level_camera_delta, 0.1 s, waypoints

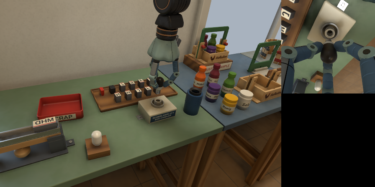R 80 322 564, -2 100 0, 44 1 -90, 21, tips 0 -18 145, 17 10 146, -16 8 146. Base. Camera 453, 3 55 84, 100 -6 0

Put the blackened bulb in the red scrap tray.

R460480500492546513486t500509496i486492493m515494492 B500500500
